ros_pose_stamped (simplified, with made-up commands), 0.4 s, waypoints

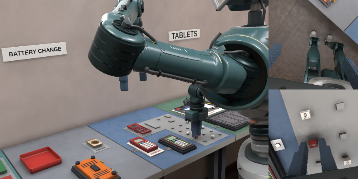R 277 -308 846, 0 0 -100, -44 -90 0, 21. L 327 202 1211, -1 0 -100, 0 -100 0, 110. Base. Camera -45 920 1401, 45 -86 -26, -89 -45 -4
right_pose: {position: {x: 0.2771, y: -0.3084, z: 0.8459}, orientation: {x: 0.975, y: -0.224, z: -0.001, w: 0.000}}
right_gripper: {position: 0.0207}
left_pose: {position: {x: 0.3275, y: 0.2017, z: 1.2107}, orientation: {x: 1.000, y: -0.001, z: -0.003, w: 0.002}}
left_gripper: {position: 0.1100}
base: {forward: 0.0000, left: 0.0000, turn_left: 0.000}

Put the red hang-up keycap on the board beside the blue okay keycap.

right_pose: {position: {x: 0.2770, y: -0.3081, z: 0.8456}, orientation: {x: 0.975, y: -0.224, z: -0.001, w: 0.000}}
right_gripper: {position: 0.0097}
left_pose: {position: {x: 0.3274, y: 0.2018, z: 1.2107}, orientation: {x: 1.000, y: -0.001, z: -0.003, w: 0.003}}
base: {forward: 0.0000, left: 0.0002, turn_left: 0.000}
